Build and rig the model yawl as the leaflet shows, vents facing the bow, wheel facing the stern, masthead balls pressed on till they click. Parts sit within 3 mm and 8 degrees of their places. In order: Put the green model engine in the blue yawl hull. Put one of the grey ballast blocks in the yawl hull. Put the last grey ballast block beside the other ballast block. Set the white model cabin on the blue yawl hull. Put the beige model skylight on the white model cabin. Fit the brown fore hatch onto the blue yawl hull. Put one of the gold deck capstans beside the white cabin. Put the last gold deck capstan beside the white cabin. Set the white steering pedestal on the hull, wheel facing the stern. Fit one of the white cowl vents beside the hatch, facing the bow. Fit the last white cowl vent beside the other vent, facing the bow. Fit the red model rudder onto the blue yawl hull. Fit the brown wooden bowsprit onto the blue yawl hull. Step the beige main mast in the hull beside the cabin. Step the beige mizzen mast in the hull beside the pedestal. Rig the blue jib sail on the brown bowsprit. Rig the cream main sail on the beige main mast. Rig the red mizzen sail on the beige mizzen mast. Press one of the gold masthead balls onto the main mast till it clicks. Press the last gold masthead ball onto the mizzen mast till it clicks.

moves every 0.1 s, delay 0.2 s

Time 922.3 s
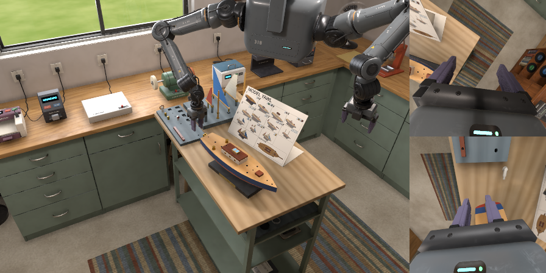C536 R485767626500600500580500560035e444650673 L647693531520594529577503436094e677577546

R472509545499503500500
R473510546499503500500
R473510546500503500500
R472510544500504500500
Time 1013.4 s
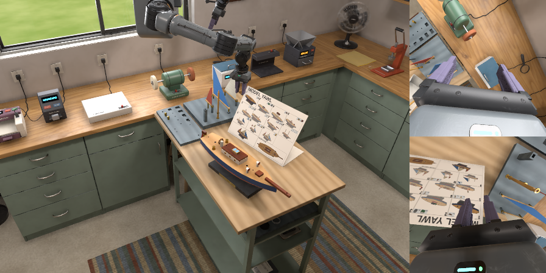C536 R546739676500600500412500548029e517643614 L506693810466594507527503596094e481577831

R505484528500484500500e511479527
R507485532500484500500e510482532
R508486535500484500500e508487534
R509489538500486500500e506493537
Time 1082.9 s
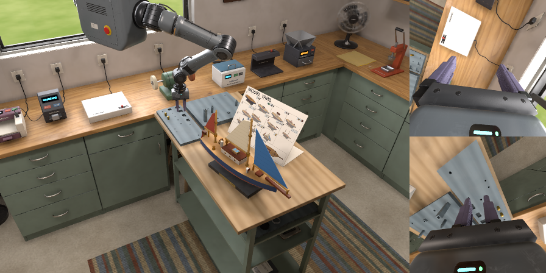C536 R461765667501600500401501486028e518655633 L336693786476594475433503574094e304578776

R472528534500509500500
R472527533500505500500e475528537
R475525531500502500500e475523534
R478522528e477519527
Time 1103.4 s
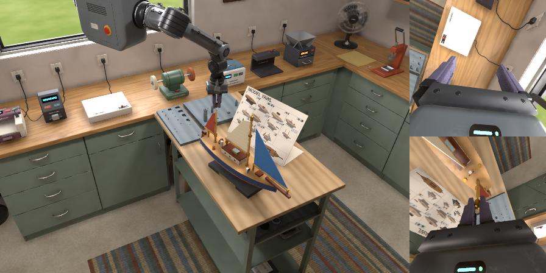C536 R510719604500600500401500483014e467603565 L336693786476594475433503574094e304578776

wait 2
R500504500
R500508500
R500509500
R500509500
R500509500
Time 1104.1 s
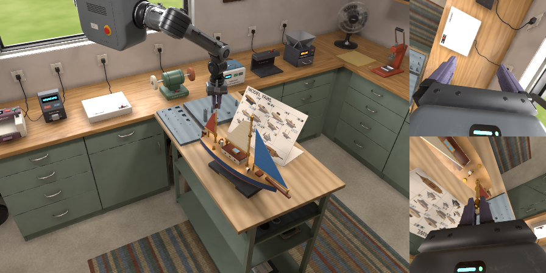C536 R509720604500600500401500484014e468604565 L336693786476594475433503574094e304578776

R500507500
hold
hold
hold
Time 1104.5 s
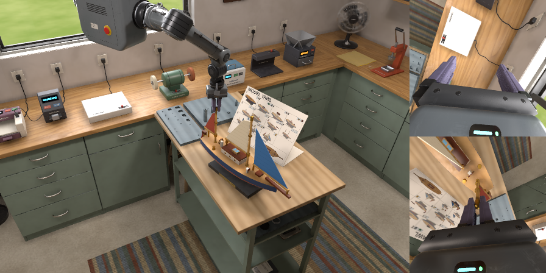C536 R509724604500600500401500484014e470605565 L336693786476594475433503574094e304578776

R500502500
R500504500
R500505501
R500506500
R499508500
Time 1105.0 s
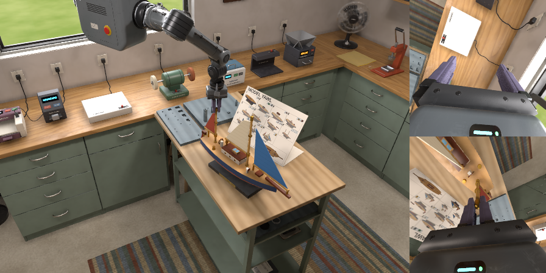C536 R509725604500600500401500484014e471606565 L336693786476594475433503574094e304578776

R499509500
hold
hold
hold
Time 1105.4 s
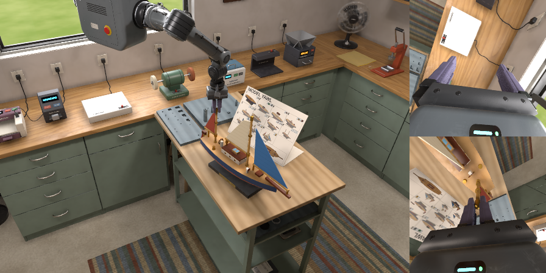C536 R510726605500600500401500483014e472606565 L336693786476594475433503574094e304578776

R497505500
R497502500
R499499500
R500496500
R500496500
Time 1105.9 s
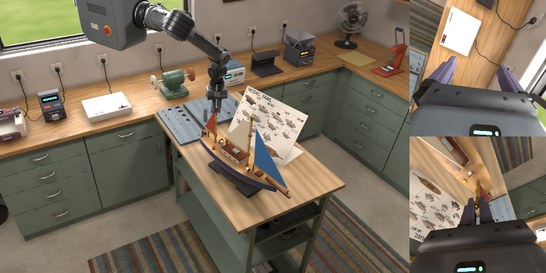C536 R510726604500600500401500483014e471606565 L336693786476594475433503574094e304578776

hold
hold
R500502500
R500503500500500500515e500503499
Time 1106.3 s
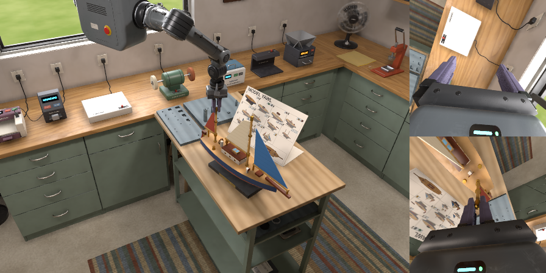C536 R510725604500600500401500484014e471605565 L336693786476594475433503574094e304578776

R500503500e500504499
hold
R500500500
hold
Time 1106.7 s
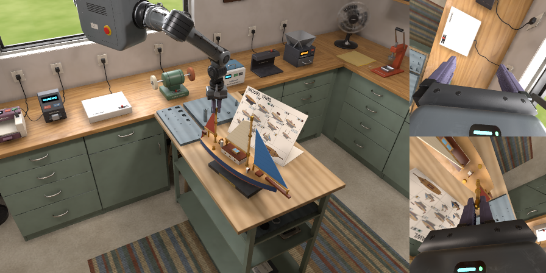C536 R510726604500600500401500484022e471606565 L336693786476594475433503574094e304578776

hold
R500499500
R500496500
R499491500
R499483500
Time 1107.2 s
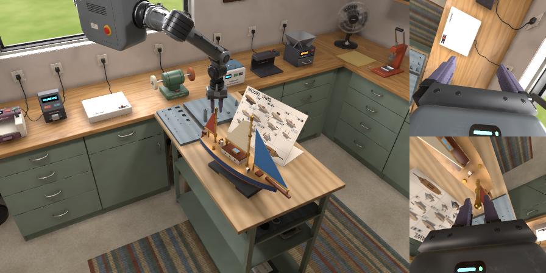C536 R510725605500600500401500484029e471606565 L336693786476594475433503574094e304578776

R500476500
R501469499e485489498
R500465500500500500540e482487498
R500466500500500500540e483486499
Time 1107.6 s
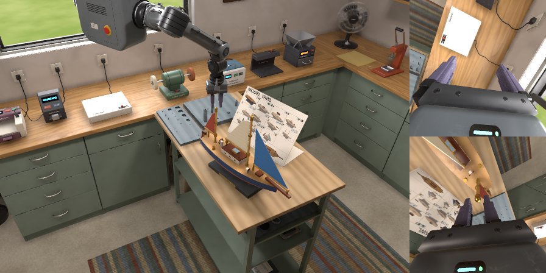C536 R509717604500600500401500483029e467602565 L336693786476594475433503574094e304578776

R500471500500500501540e488489500
R500479500500500501540
R500487500500500500540
R500494500500500500540
